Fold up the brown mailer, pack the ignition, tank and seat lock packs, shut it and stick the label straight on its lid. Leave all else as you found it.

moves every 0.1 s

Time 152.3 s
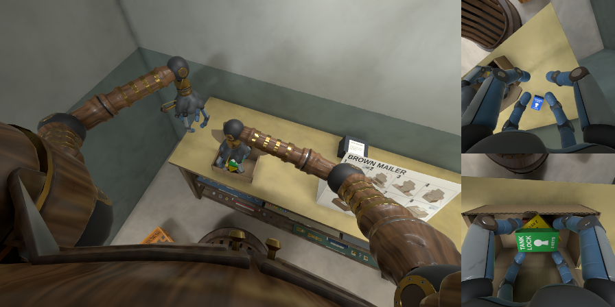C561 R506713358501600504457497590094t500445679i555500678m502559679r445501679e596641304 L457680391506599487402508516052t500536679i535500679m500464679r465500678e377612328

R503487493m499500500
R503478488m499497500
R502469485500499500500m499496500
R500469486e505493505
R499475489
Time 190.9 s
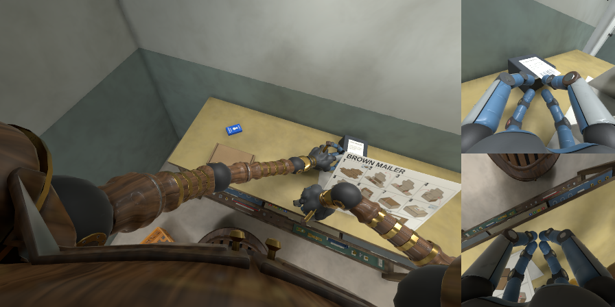C561 R583708302490598514502486599012t500485679i516500679m500516679r484500679e655623213 L642709367593519533533417454028t500524679i524500679m500477679r476500679e488651310

L502498499501499500500
hold
hold
L504498498
L510499497
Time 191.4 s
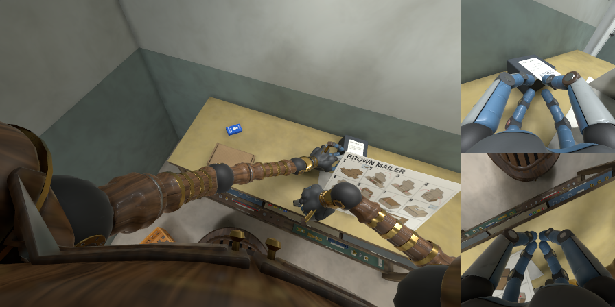C561 R583708302490598514502486599012t500485679i516500679m500516679r484500679e655623213 L644709367592519533533418454028t500524679i524500679m500477679r476500679e490650309

L514498497501501500500
L514497498
L512498498
L509499497501500500500
L507498498
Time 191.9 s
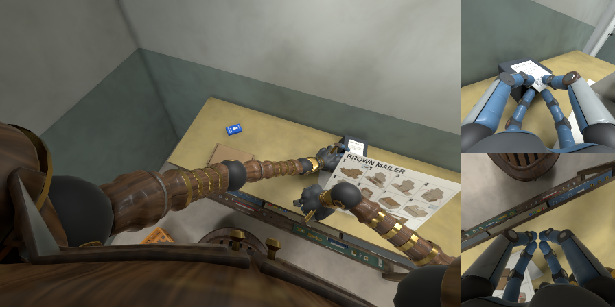C561 R583708302490598514502486599012t500485679i516500679m500516679r484500679e655623213 L651709366593518533533418452028t500524679i524500679m500477679r476500679e501644309

L505498498501500500500
hold
hold
hold
hold
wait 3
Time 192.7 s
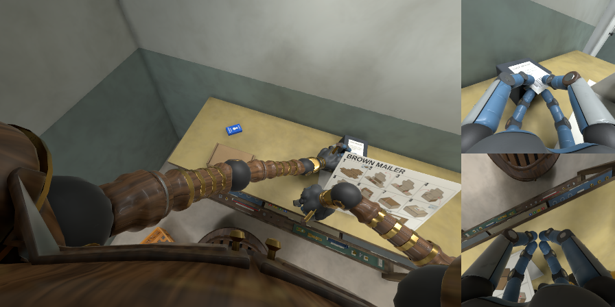C561 R583708302490598514502486599012t500485679i516500679m500516679r484500679e655623213 L653709366593518533533419452028t500524679i524500679m500477679r476500679e504642309

L498497498
hold
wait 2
Lt500497500i497500500m500503500r502500500
Lt500495500i495500500m500505500r504500500
Lt500495500m500506500r505500500
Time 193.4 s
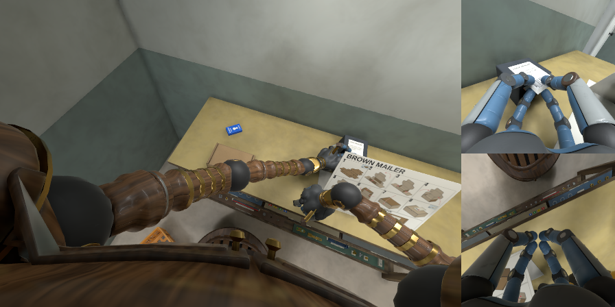C561 R583708302490598514502486599012t500485679i516500679m500516679r484500679e655623213 L653709366593518533533419452026t500522679i523500679m500478679r477500679e504642309

Lt500495500i495500500m500506500r505500500
Lt500495500i495500500m500506500r505500500
Lt500495500i495500500m500506500r505500500
Lt500495500i494500500m500506500r505500500
Lt500495500i494500500m500507499r505500500
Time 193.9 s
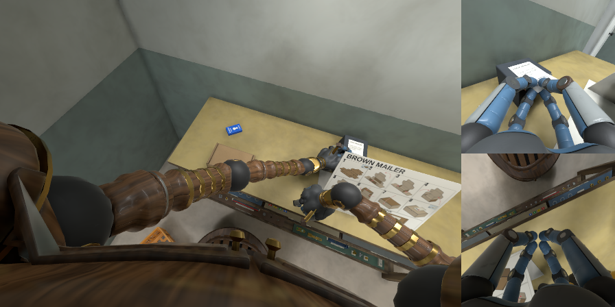C561 R583708302490598514502486599012t500485679i516500679m500516679r484500679e655623213 L653709366593518533533419452009t500514679i515500679m500486680r484500679e504642309

Lt500495500i499500500m500507499r506500500
Lt500498500i500500499r506500500
Lt500494496i489500494m500510494r509500494
Lt500485490i475500485m500523484r522500485
Lt500477484i465499475m500534473r533500474
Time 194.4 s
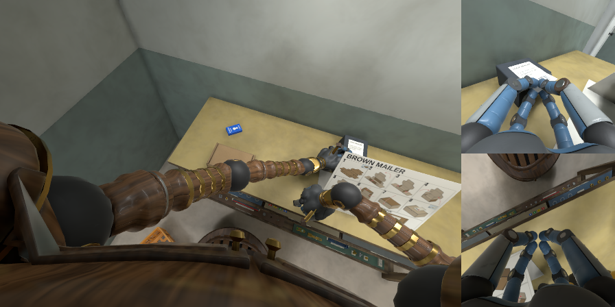C561 R583708302490598514502486599012t500485679i516500679m500516679r484500679e655623213 L653709366593518533533419452000t500510679i512500679m500490680r488500679e504642309

Lt500476483i464499474m500536472r534500473
Li465499474
hold
hold
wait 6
L497494497
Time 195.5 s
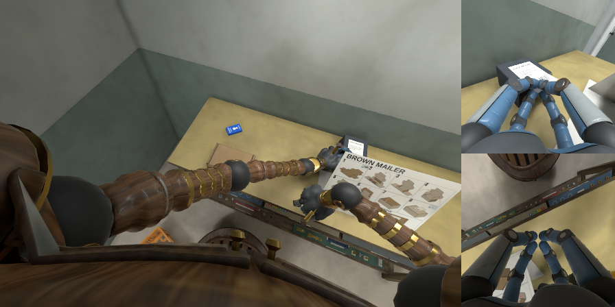C561 R583708302490598514502486599012t500485679i516500679m500516679r484500679e655623213 L653709366593518533533419452000t500509678i511501678m499491679r489500678e504642308

L496490495499500500500i466498475r534500474
L495484494
L495478494i467500476m501537471
L495473495i466501474r533502474
L493472496m502538470
